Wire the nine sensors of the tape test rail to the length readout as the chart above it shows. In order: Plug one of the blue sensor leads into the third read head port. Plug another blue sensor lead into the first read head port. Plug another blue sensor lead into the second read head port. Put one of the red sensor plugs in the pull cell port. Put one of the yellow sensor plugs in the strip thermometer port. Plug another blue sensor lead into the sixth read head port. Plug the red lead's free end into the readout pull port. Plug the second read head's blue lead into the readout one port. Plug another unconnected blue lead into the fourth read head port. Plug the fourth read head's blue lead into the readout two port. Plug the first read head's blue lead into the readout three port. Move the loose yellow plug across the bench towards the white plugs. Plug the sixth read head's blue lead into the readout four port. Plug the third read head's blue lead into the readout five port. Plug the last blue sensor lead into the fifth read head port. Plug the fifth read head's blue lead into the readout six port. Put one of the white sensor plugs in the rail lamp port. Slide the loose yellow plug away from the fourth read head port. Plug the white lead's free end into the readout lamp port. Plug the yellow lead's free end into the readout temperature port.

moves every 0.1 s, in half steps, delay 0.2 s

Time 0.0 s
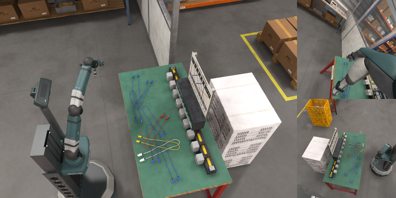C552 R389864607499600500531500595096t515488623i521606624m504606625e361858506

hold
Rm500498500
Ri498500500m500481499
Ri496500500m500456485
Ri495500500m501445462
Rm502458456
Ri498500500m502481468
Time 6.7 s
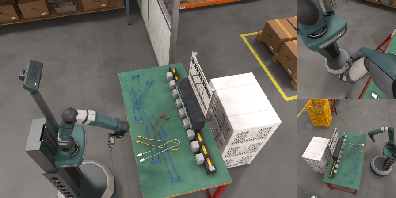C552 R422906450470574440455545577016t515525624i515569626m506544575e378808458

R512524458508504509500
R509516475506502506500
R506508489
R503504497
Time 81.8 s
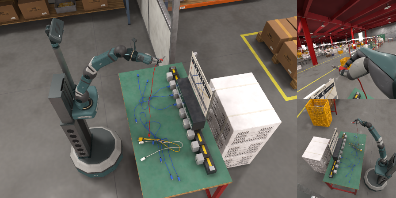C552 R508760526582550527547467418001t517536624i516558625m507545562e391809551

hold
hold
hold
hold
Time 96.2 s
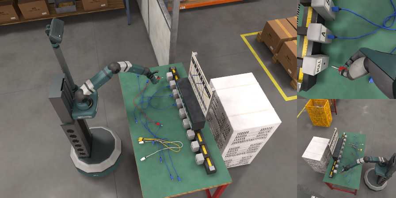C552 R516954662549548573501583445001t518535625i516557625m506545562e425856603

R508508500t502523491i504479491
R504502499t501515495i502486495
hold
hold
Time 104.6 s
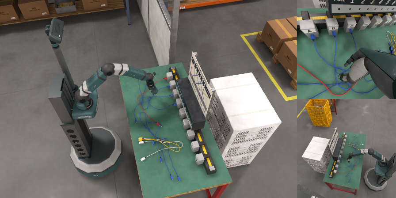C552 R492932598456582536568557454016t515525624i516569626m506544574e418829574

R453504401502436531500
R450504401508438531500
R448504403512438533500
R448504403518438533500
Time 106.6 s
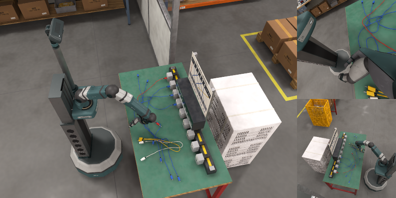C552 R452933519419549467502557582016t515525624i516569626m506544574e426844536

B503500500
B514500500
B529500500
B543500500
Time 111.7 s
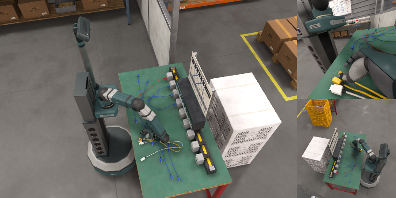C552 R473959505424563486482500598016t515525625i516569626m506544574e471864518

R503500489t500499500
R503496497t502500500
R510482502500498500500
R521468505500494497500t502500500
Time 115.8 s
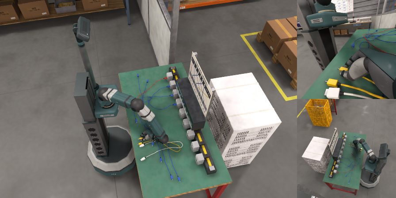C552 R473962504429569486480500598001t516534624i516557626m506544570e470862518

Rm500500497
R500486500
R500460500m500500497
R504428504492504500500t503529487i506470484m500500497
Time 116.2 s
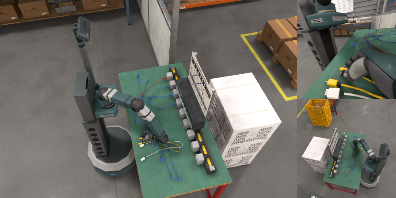C552 R474960504429569486480500598001t516535624i516557626m506544567e470861518

R514404512477508502500t502521492i504477490m500500497
R525406520462516503500m500500497
R533430529448526503500t503524490i504474488m500501498
R538458530441534502500t504527488i504471485
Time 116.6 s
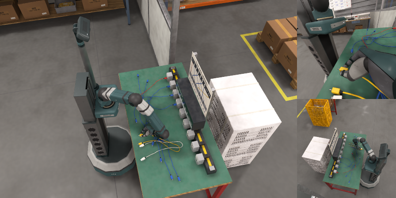C552 R476943506428566479486515598001t515535624i518557626m506544564e466846524

R538474530442538500500t506529487i505468483
R536484529446542496500t507531486i506467482
R535490525448544492500
R535492525451548489500
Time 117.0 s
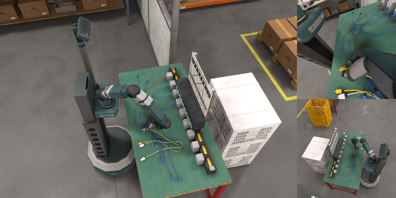C552 R484936513422556473510554584001t514535624i516557626m506545563e464836532

R533494523454552486500
R532496522456554486500
R532496522461556485500
R532496522464558482500
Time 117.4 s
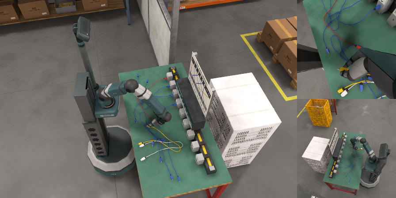C552 R492935520419557486545576546001t515535624i516557626m506545563e460829538

R531496523466558480500
R529496522471560478500
R529498522475560477500
R529498522478562474500
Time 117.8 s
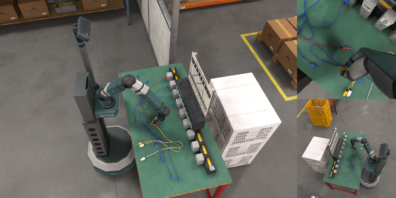C552 R498935526425566503566575509001t515535624i516557626m506545563e455823543

R528496523481562471500
R526496525485562470500
R528496526491562470500
R528498526495562469500
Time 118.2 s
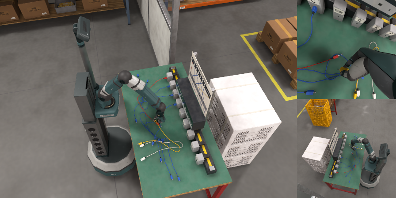C552 R506935532449582526574557463001t515535624i516557626m506545563e448817547

R526498527498562466500
R526500527502562465500
R528502529506560463500
R529506530512558463500
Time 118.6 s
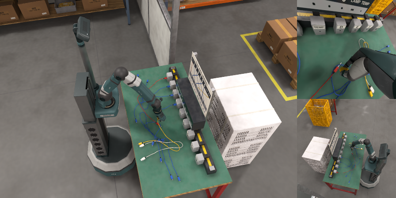C552 R512935538481590540564542435001t515535624i516557626m506545563e442813552

R529508530516558462500
R532514530521556461500t507528488i506470485
R533520532523552461500t507527488i506472486
R540530533528550460500t506528488i506470485
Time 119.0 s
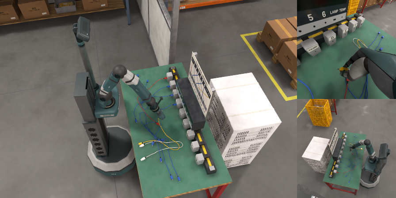C552 R521937546529582550540537416001t516535624i516557626m506545563e442812554

R550544535532546458500t505531485i507468482
R563558534532538464500
R573568530525524474500
R567564521514510486500
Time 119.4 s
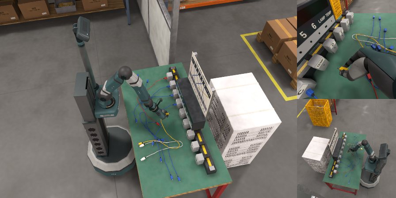C552 R534946553563558552525547416001t518535624i516557626m506545563e455820556

R551548512506502494500
R532530505
R518516502
R508510500t502524490i505473487
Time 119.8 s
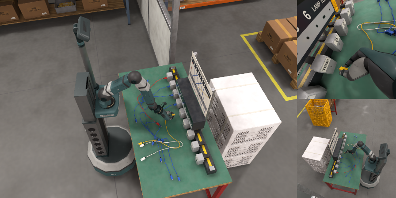C552 R543954556566553553525550417001t518535624i516557626m506545563e467832556

R504506499t501517494i504480492m500501499
Rt501513496i503484494
R501500499i500483493
Ri497482492m500499500
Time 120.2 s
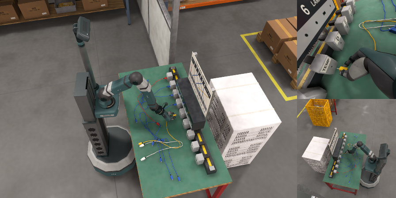C552 R544956556566553553526550417002t516534624i520557626m506546562e469833556

Rt504515495i501483493
R500500500i502484494
hold
hold
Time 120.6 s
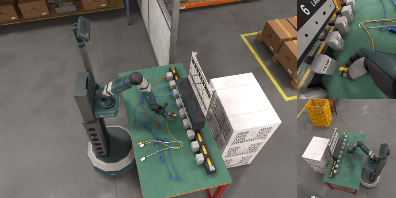C552 R545956556566553553526550417002t518534624i516557626m506545562e469833556

hold
hold
hold
hold
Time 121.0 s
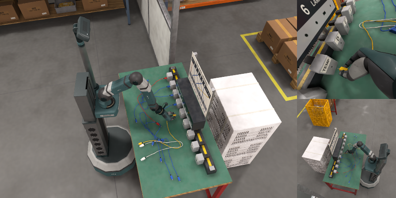C552 R545956556566553553526550417002t518534624i516557626m506545562e469833556

Rt501515495i503484494m500500501
hold
R508500500503502500500
R518502502507506502500
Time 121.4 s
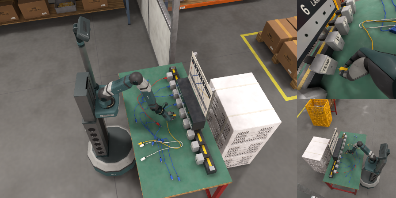C552 R545956556566553553526550417002t518534624i516557626m506545563e469833556

R523502503508506503500
R521500505
R518500505
R514500503
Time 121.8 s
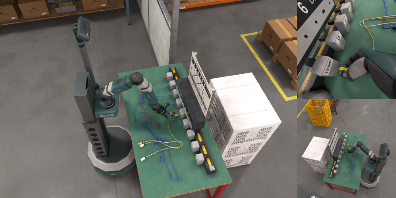C552 R549956557567552553522554419002t518534624i516557626m506545563e470834557

R513500502
R511498503t501516495i503482493
Rt502520493i504479491
Rt503523491i504476489
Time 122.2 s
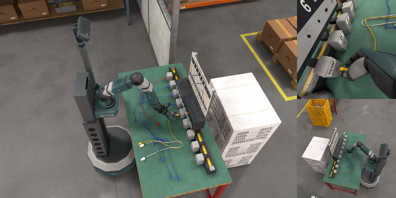C552 R551956557567552553522554419002t516534624i516557626m506545563e470835557

Rt504526490i506473487
Rt504529488i506470485
Rt505532485i507468482
hold
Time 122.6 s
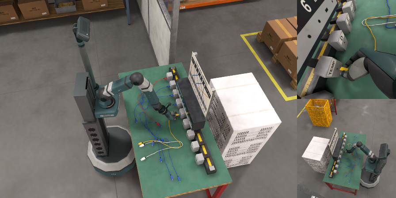C552 R551956557567552553522554419002t516534624i516557626m506545563e470835557

hold
R501500501
R493500501
R489500500
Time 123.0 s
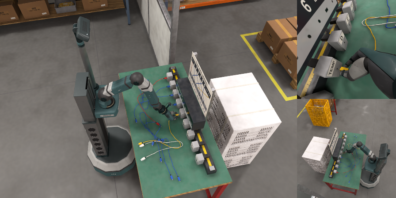C552 R551956557567552553522554419001t517535624i516557626m506545563e470835557

R487500498500502500500t503529487i506469484
Rt502522491i505475488m500500499
R497500500t501515495i503482493m500501499
R499500501500500500500t502514496i503484494
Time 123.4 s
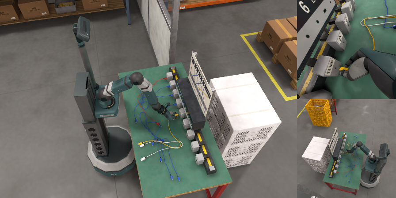C552 R549956557567552553522554419002t517535624i516557626m506545562e470834557

hold
hold
R503500500499498499500
R506502500496496496500
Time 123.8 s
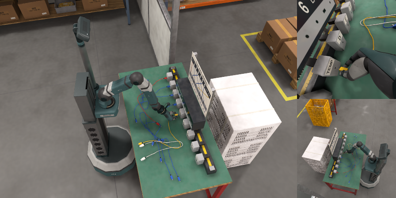C552 R549956557567552553522554419003t517534625i517557626m506546562e470834557

R510502502
R513500502500500497500
R514498503
R510498504
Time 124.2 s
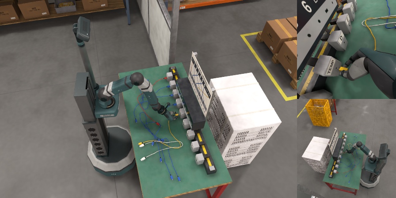C552 R551956557568551553524553419003t517534625i517557626m506546562e471836557

Rt502517494i502482493m500499501
R504500502500500500500t503520492i503479491
Rt503523491i503476489
Rt504526489i506473487
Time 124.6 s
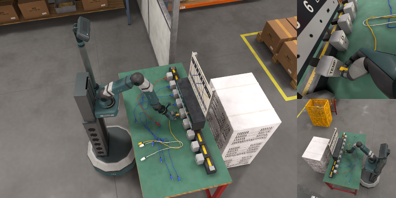C552 R551956558568551553524553419002t516534624i516557626m506545563e471836557

Rt504529487i506470485
Rt505531485i507467482
Rt504533484i507466481
R507498502t505534483i508465480
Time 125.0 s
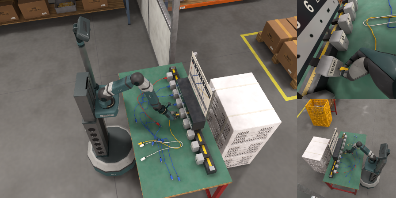C552 R551956558568551553525553419001t517535624i516557626m506545563e471836558

R511496503
R514496503i508464479
R514498506500498500500
R515496507
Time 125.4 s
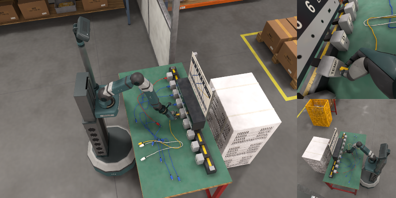C552 R553956558568551554524553419001t517535624i516557626m506545563e471836558

R517496509
R520496509
R521496510
Rt503533483
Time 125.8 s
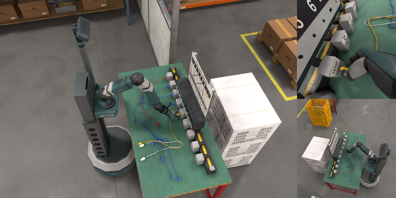C552 R554955558567551554525553419000t517536624i516558626m506545563e471836558

R513496510499498499500
hold
R514498509
hold
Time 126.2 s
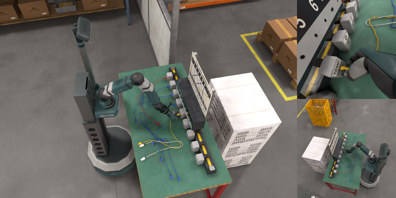C552 R554955559567551554525553419000t516537623i516559626m506545563e471836558

hold
hold
R507498504t502517493i504479492
R500498500500500497500t501500500i500499500
R499500501t500498500i500502500
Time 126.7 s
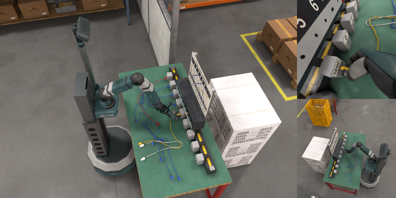C552 R554955559567551554525553419000t516537623i516559626m506545563e471836558

Rt499496500i498504500
R501500501500500500500t499491500i499507499m500500502
R499498499t499491501i499507499m500497504
R487490490500502500500t500495501i500504499m500500505
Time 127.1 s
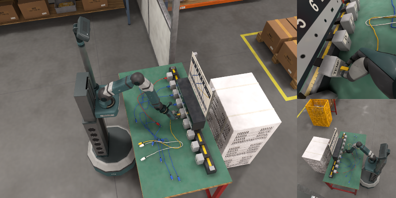C552 R554955559567551554525553419010t516530623i515565626m506545564e471836558

R475480483500504500500t500498501i500500499m500500504
R461464477500506500500i500499500m500502505
R454454478500506500500i500499500m500500506
R458454479500506500500
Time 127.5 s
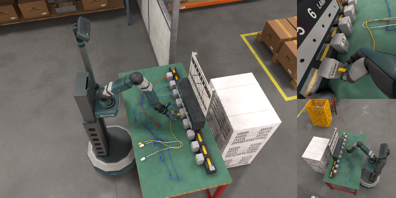C552 R548950555569551552522553418014t515527625i515568625m507544570e467832557

R466460485i500499500m500499503
R476472490500502500500
R485482493500502500500
R493490496
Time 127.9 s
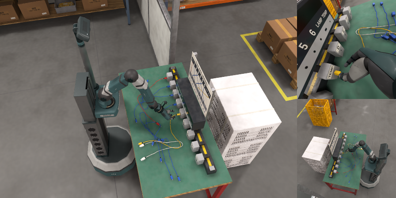C552 R542943552570551550520553418014t515527625i515567625m507543574e459824556

R496496498
hold
R500498500
hold
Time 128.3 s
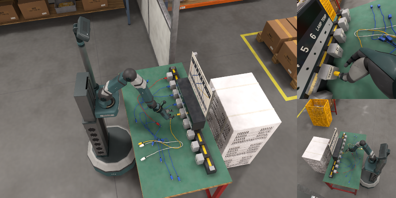C552 R541941551571551549520553417014t515527625i515567625m507543574e458822555

hold
hold
R483486491491492508500t500498500i500502500
R465472481481482518500
R445460469473472529500
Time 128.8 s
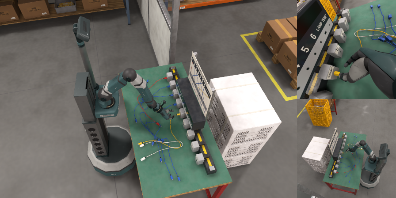C552 R540941551570551550520552417014t515527625i515567625m507543574e456821555

R434460463468462536500
R429468460468456539500
R426478457472452540500
R426486457475450541500
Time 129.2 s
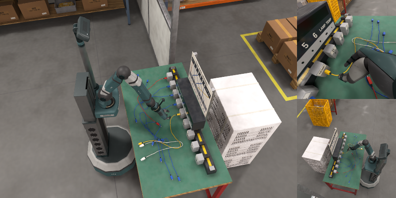C552 R528934544546574550530540413016t515525625i515569625m507543574e442812554

R426492457481448541500
R425498456485446542500
R423500457489444541500
R423500457495442538500
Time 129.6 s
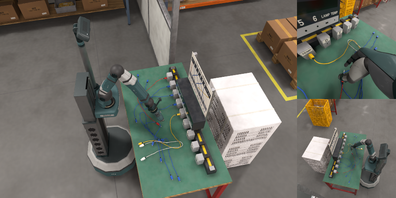C552 R509932534500590544552537423017t515525625i515569625m507543574e435809552

R422502456499442537500
R420502455505440534500
R420504455509440533500
R417504454515440530500
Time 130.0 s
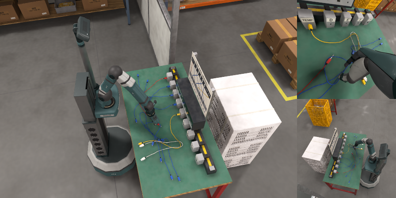C552 R491932524461586533568551448017t515525625i515569625m507543574e434810548

R416504456521440527500
R416504456526440525500
R416504459531444520500
R426504463531452515500
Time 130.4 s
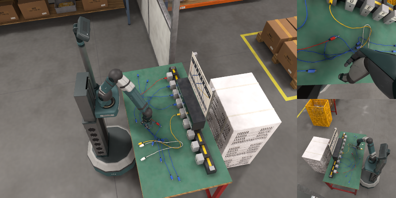C552 R475932515436574522571568481017t515525625i515569625m507543574e436812540

R440502472528460509500
R461502482520472506500
R476502490514484503500
R487500495508490503500
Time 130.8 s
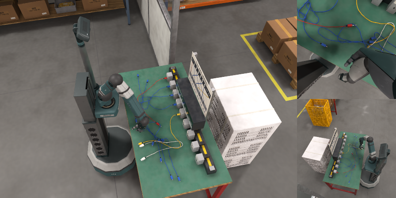C552 R459932507423563512564574520017t515525625i515569625m507543574e436815533

R494500500
hold
hold
hold
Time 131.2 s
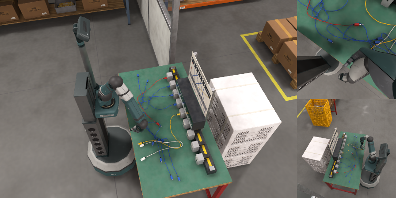C552 R457932506422562511562574526017t515525625i515569625m507543574e436815532

hold
B500500502
B500500506
B500500513
B500500521
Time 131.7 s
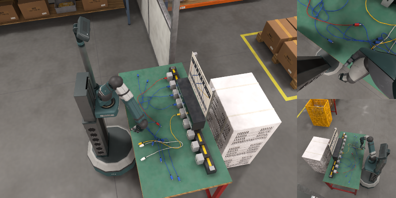C552 R457932506422562510562574526017t515525625i515569625m507543574e436815532

B500500528
B500500535
B500500541
B500500547
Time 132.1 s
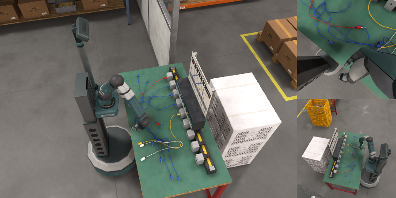C552 R461932511422562505560574530017t515525625i515569625m507543574e438815536

R501500501 B500500553
R501500501500498500500 B500500559
B500500564
B500500570
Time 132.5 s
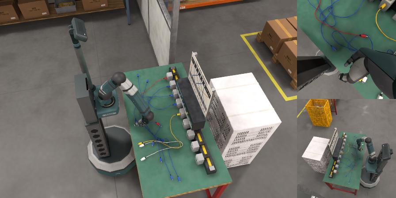C552 R468933524422562492555574539017t515525625i515569625m507543574e442815544

B500500574
B500500576
B500500580
B500500583
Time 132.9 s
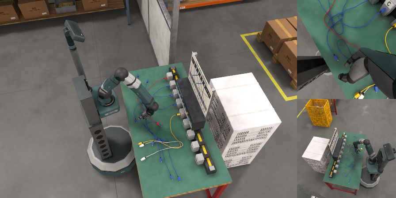C552 R474933539425562478546574549017t515525625i515569625m507543574e445815556

B500500585
B500500587
B500500587
B500500588
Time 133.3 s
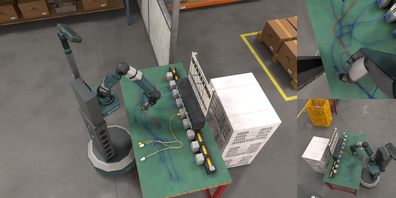C552 R477933563434562458531574560017t515525625i515569625m507543574e445815570

B500500587
B500500586
B500500585
B500500583
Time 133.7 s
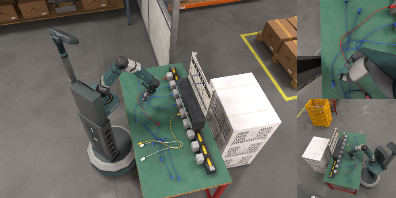C552 R475933583445562444517574565017t515525625i515569625m507543574e441815584

B500500581
B500500577
B500500574
B500500569
